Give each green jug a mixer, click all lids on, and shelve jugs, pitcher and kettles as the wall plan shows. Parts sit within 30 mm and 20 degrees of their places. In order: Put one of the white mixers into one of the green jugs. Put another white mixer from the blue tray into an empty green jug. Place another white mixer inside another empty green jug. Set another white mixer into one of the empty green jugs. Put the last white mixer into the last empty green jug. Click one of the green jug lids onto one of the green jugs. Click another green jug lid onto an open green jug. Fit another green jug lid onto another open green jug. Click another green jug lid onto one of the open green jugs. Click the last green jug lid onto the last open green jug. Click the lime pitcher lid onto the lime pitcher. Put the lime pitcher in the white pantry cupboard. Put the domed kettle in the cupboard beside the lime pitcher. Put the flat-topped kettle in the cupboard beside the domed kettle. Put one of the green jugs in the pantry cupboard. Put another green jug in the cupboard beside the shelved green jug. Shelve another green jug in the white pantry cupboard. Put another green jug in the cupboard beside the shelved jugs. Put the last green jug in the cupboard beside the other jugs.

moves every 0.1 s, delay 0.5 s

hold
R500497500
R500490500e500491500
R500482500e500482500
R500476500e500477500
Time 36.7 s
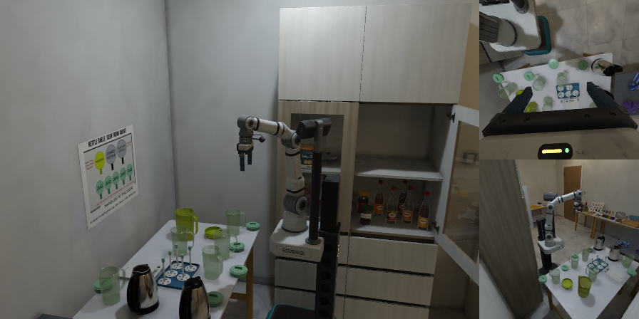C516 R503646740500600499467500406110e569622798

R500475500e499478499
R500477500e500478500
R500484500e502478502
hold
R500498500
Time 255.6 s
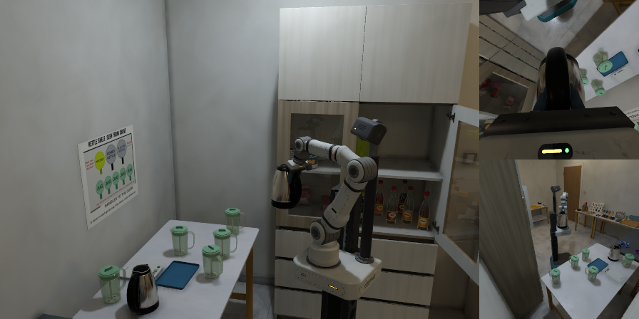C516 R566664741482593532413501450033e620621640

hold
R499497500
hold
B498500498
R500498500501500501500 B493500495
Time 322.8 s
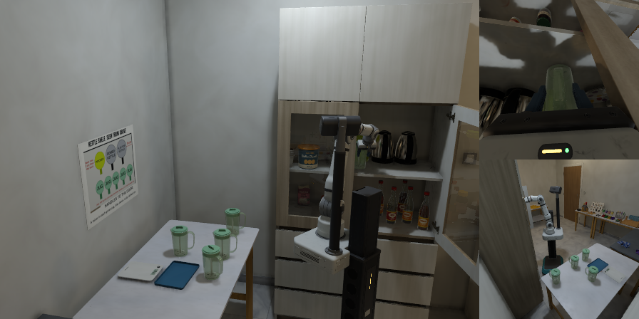C516 R697668877501581559400500502052e636610773

R451527486493485500500
R449527495495485501500
R449527500497485501500
R449526504498485501500
R449525505498486501500
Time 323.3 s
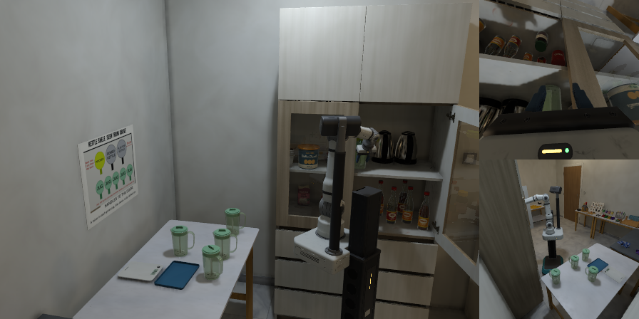C516 R687673854496584553400501491052e624608759

R449524507498486501500
R449524508499486501500
R449524509500486501500
R450524509500487501500
R450524510500487501500
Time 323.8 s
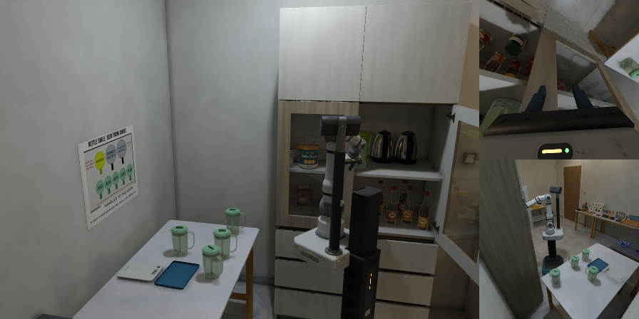C516 R663686853484588546405500467052e619608754

R450524510500487500500
R450524509500488500500
R450524508500488500500
R451524509500488499500
R451524510500488499500
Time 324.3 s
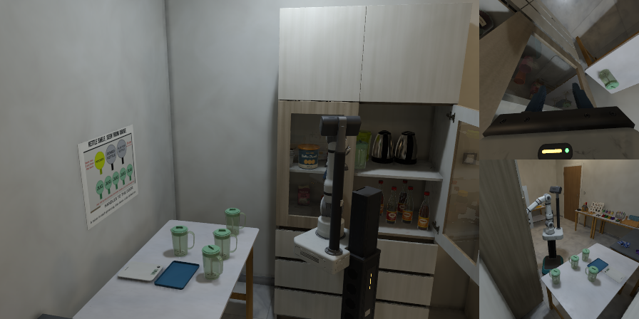C516 R634700858472588538417498444052e621608755

R450524509500489498500
R450524508501489498500
R451523509501489498500
R451523510501489498500
R450524510501490498500
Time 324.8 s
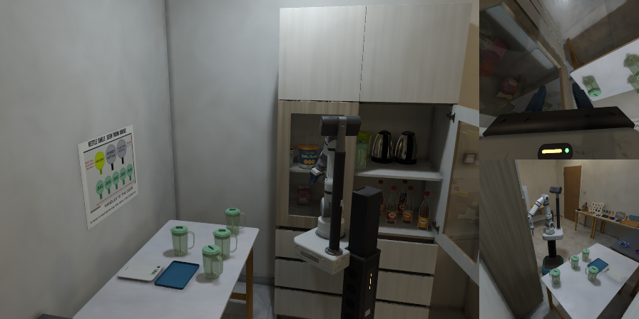C516 R611711862466589531430499429052e622608765

R450524509501490498500
R451524509501490498500
R451523510502490498500
R450524511502490498500
R450524511502490499500
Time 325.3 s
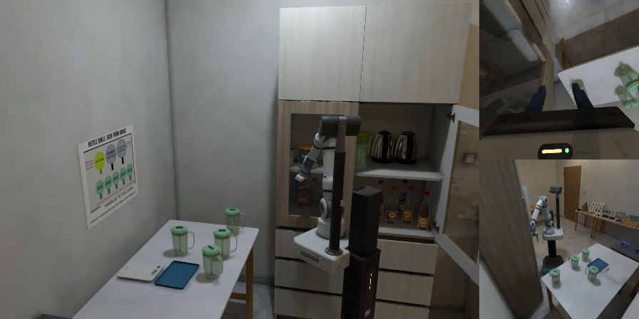C516 R582725867465590524447502415052e617611781

R451525511501490499500
R452525512501490499500
R452526514502490499500
R453527515502489500500
R454527517500489501500
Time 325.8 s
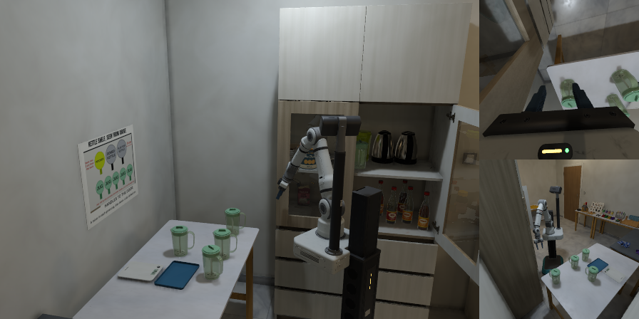C516 R559737871465591520462506408052e604618796

R455527520499489501500
R457528523499488501500
R459528525498488502500
R463526525496488503500
R469523524495489504500
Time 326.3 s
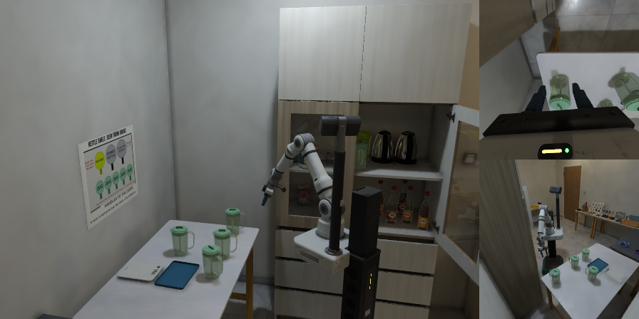C516 R532752877463592515482509402052e589630810

R478517519496492504500
R487511513497495503500
R495504506
R499501502
hold
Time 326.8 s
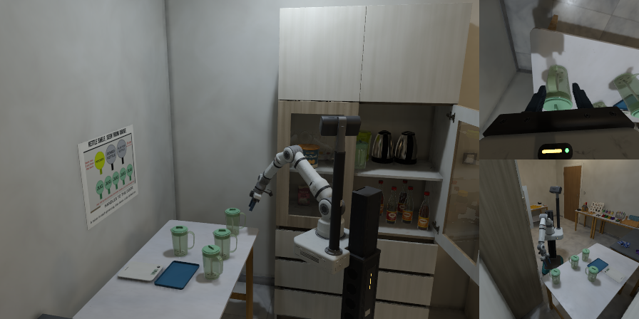C516 R511766889459591502503503400052e575651825

hold
R498504500
R495509500
R491518500500499500500
R487524500
R486528500
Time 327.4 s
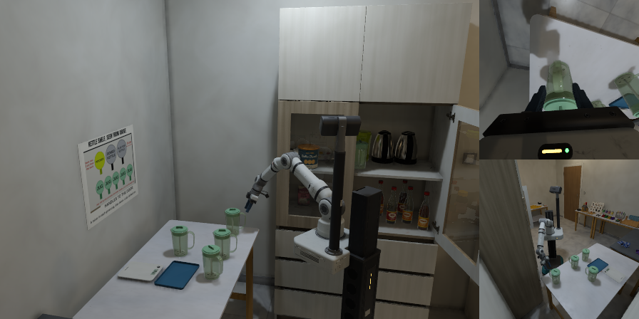C516 R506770893456590496510500400052e572663831

R486527500
R490521500
R493514500
R497506500
hold
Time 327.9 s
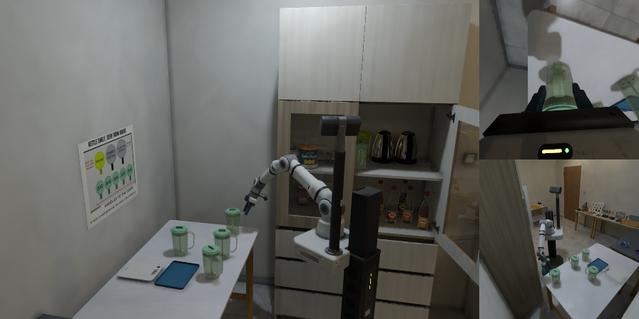C516 R502777893456590495510500401052e570669833

hold
R500500500500500500460
R500500500500500500460
R500500500500500500460
R500499500500500500460
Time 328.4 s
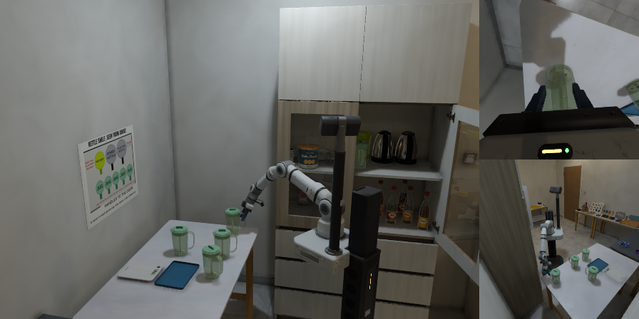C516 R497787893456590495510500401052e566678834

R500499500500500500463
hold
hold
hold
hold
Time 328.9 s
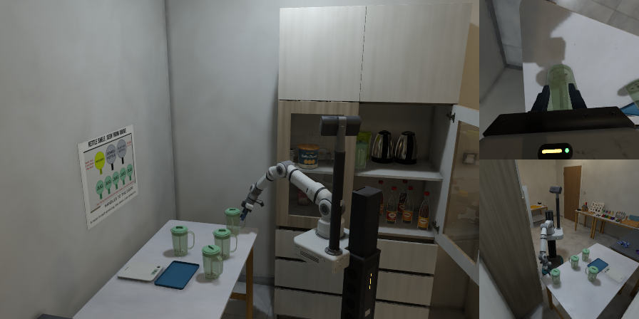C516 R497787893456590496510500401033e566678834

hold
R501494500
R501486499
R503473498500501500500
R507462495500502500500
R518459488500505500500
R528461481500508500500
R536467476500509500500
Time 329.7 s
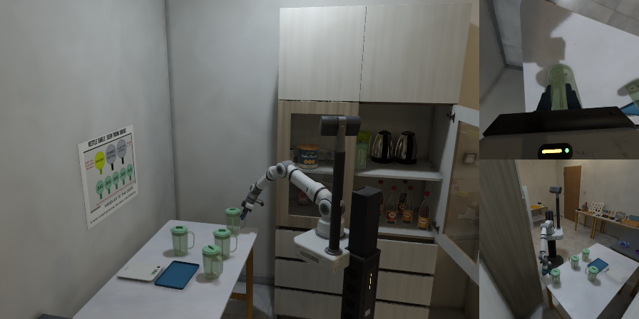C516 R497785893457590495510500401024e566677834

R539471475500509500500
R539477478500509500500
R536480482500508500500
R527485487499505500500
R517490492499503500500
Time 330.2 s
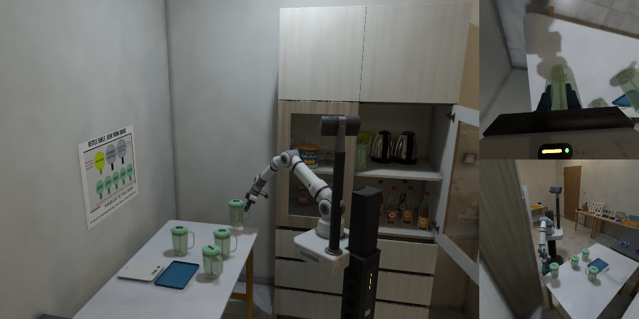C516 R506767888457590500502501400024e571659828

R507496496
R502499499
hold
hold
R505496497500501500500
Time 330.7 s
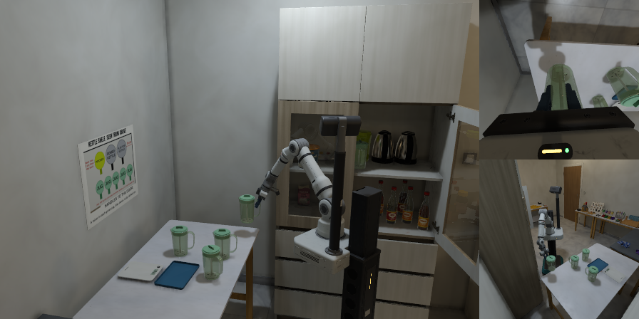C516 R523757878457590505489500401024e582639818

R512493494500502501500
R524486490500504501500
R535481487500506500500
R543476485500508500500
R547475483500508501500
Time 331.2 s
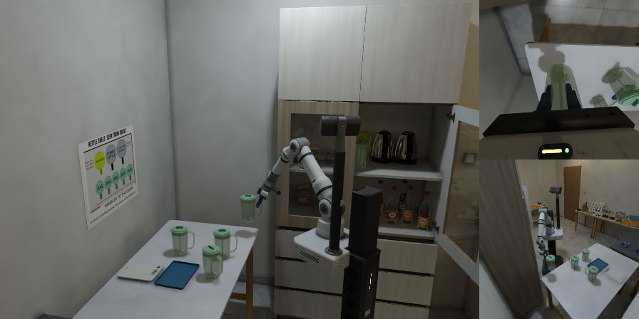C516 R524756878457590505488500401024e584638817

R548474484500508501500
R549475485500508500500
R549475485500508500500
R549476485500508500500
R550476485499508500500
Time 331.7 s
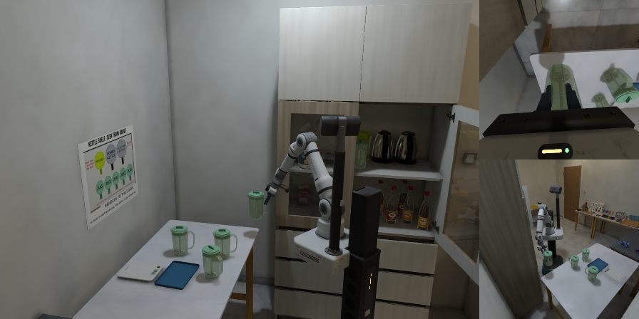C516 R540748872457590510478500402024e592628810

R550476485499509500500
R550477485500509500500
R550477484500509499500
R550478484500509499500
R551478485500509500500
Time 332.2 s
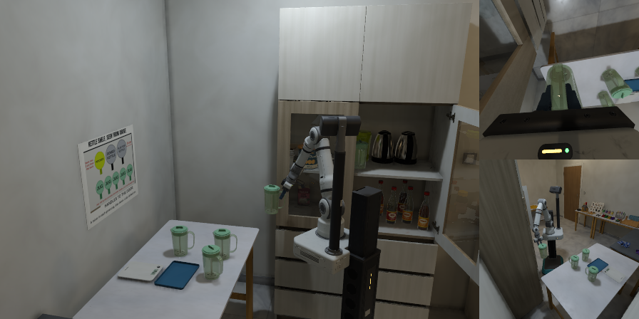C516 R565735864458589516464500407024e608616794

R551478485500509500500
R551478485499510500500
R550478485499510500500
R550478485500510500500
R550477485500510499500
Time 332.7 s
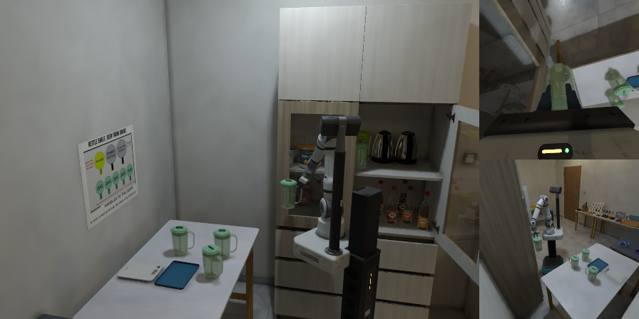C516 R591723856462590522450500414024e619609774

R550476485500511499500
R550476485500512500500
R550476484500512500500
R549474484500512500500
R549473484500513500500
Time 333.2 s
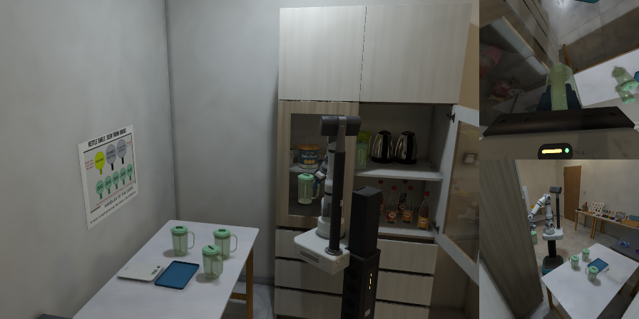C516 R617712848465589528436500423024e621608756

R549474484500514500500
R550474485500515499500
R550473486499516499500
R551473486499517499500
R552473487500518500500
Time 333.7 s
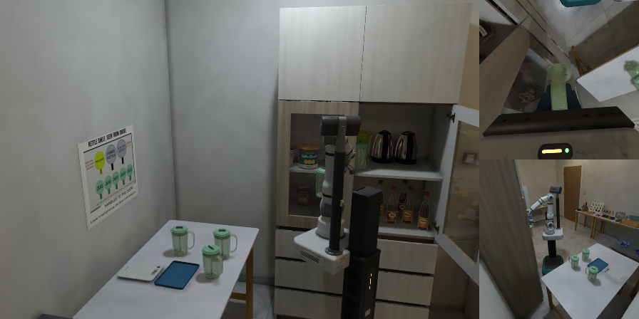C516 R640700840471589535423500436024e615608746

R552473488500519500500
R552473489499519500500
R553473489499519499500
R553473489500520499500
R553473489500520500500
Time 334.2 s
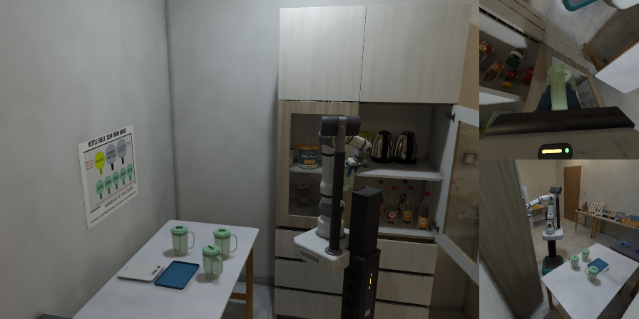C516 R668686831483590541407500462024e611609746

R549475490500519500500
R545478492500517500500
R533483494501513499500
R520489496500508499500
R509495498
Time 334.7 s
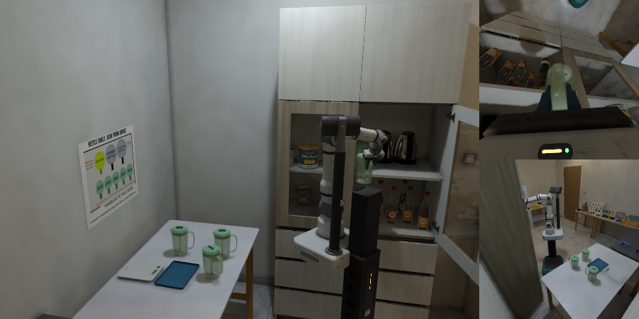C516 R692674825496590544400500492024e614608751

R503498500500501500500
hold
R499499500501500500500
hold
R500500501
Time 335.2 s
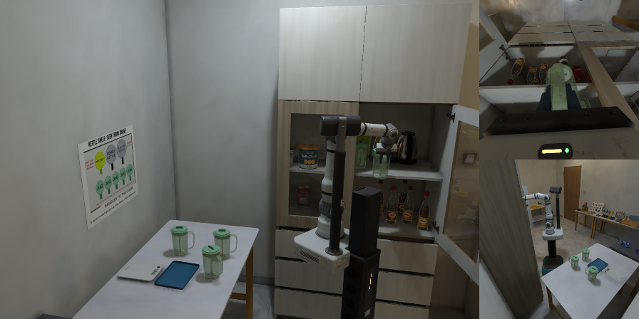C516 R711664821508590543402500518024e621608756

R501500507
R502500515
R504500528
R507500539
R508500546
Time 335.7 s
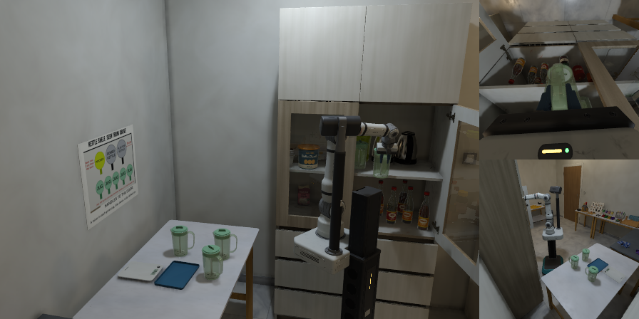C516 R712663821508590543402500519024e622608756

R509500548
R508499548501500499500
R508498548
R508498548
R508499548
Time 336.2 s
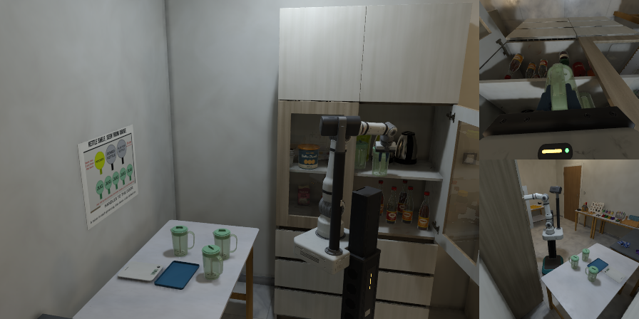C516 R713664832508590543402500519024e627608759

R509499547
R508500546
R507502540
R505506531
R503509517
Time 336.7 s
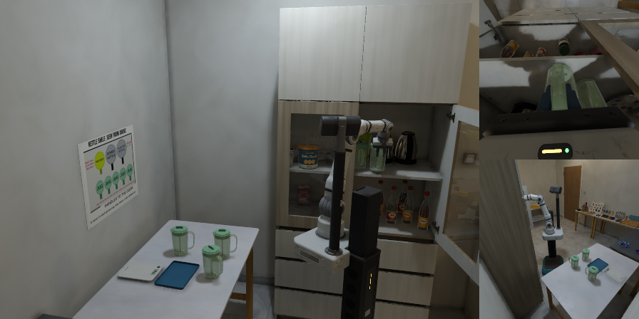C516 R718664859508590543402500519024e640611772

R501510506501500500528
R500506500
R500502499
hold
hold
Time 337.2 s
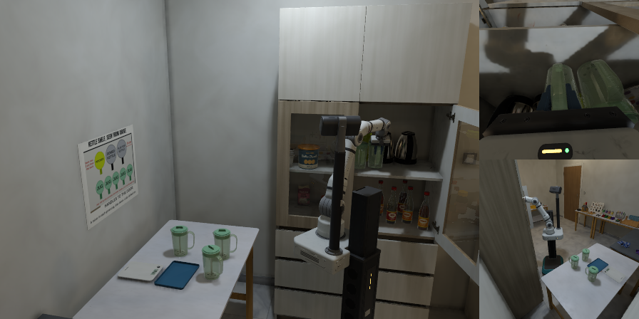C516 R722666879508590543402500519024e651617786

hold
hold
hold
R499500494
R497499486
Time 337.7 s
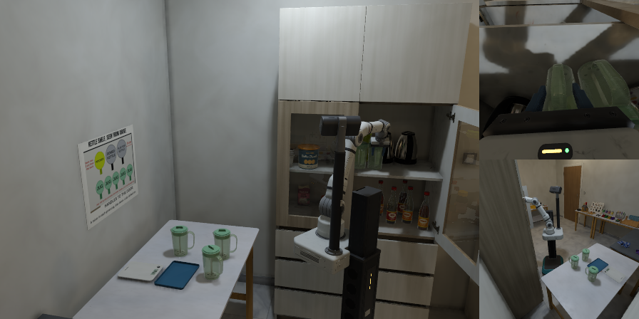C516 R722668880508590543402500519052e651617787

R494496472
R490495460
R484497453499499500500
R476501454499498500500
R464510466498495499500
R453517480497493499500
R448522491496492499500
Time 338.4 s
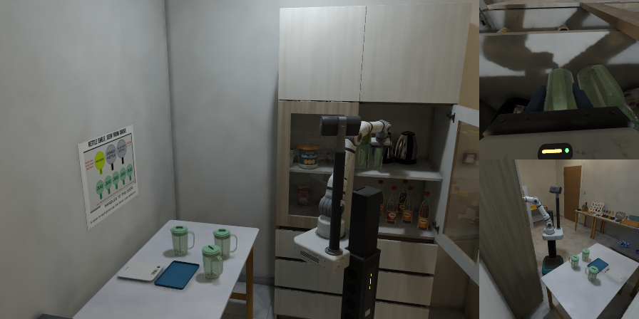C516 R721668874508590543402500519052e649615783

R448523496497492498500
R449524496497491498500
R448524496497491499500
R449524496497491499500
R449524497498491499500
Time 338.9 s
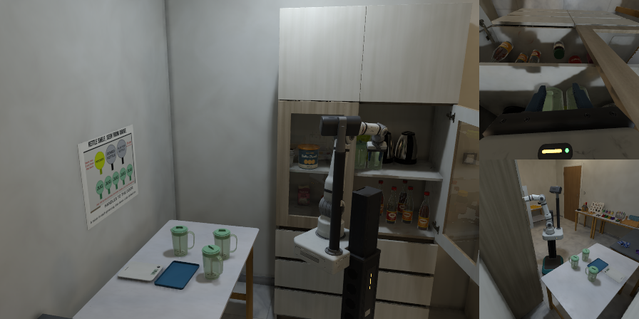C516 R708669856507590543401501514052e633609767

R449524496499491499500
R448524496499490499500
R448524496498490499500
R449524497498490499500
R449524497499489499500
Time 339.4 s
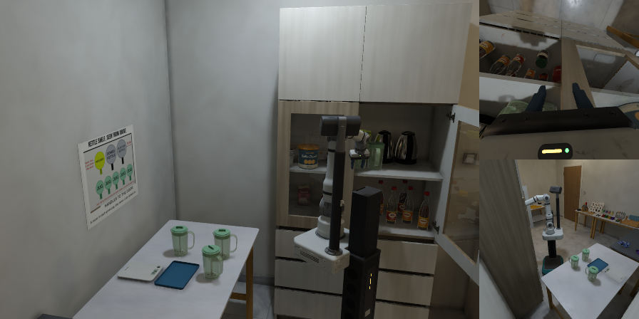C516 R681682853504592539400505499052e622608757

R449523496499489500500
R449523495499489500500
R449524496499489500500
R448524496499489500500
R448524495499489501500
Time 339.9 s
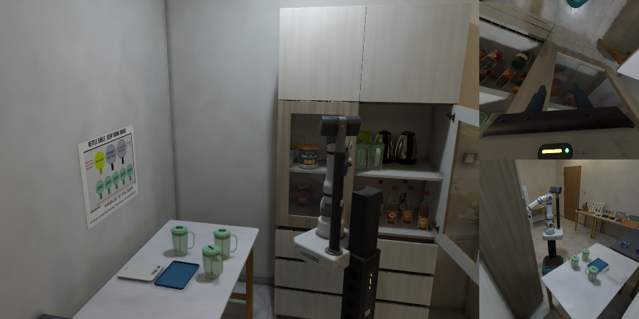C516 R652696852500593536402508480052e618608749

R449524494499489501500
R449524493499489500500
R449524492500489500500
R449524492500489500500
R450524491501489501500
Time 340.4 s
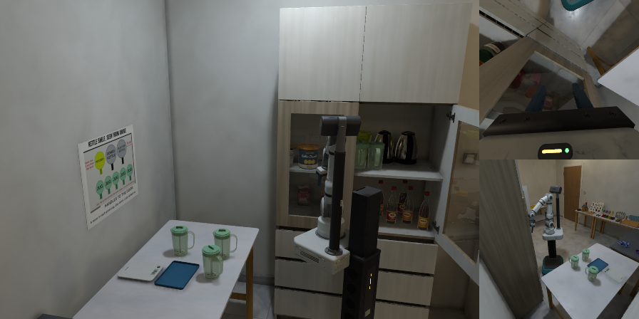C516 R625708850495594534408509462052e620608748

R449525491501489501500
R449525490501489501500
R449525490501489501500
R450525489502489502500
R450526487503489503500
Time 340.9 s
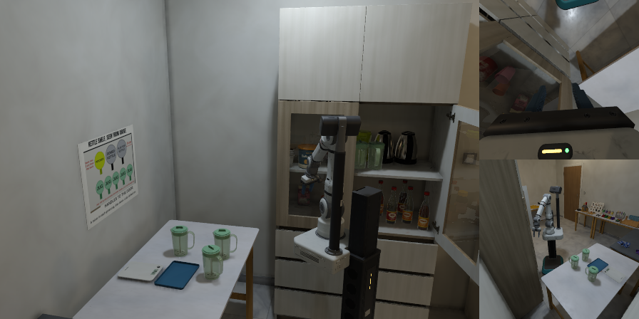C516 R601719846490594531416509446052e621608755

R450526486503489503500
R450526485503488504500
R450526485503488505500
R450527484503488506500
R449528481502487507500
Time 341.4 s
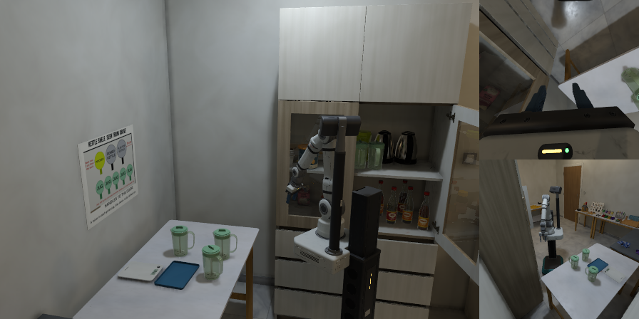C516 R573734840483594531429510430052e614609768

R449528479502486508500
R450527479502486509500
R451527479501486510500
R452528478500485511500
R452528477500484512500
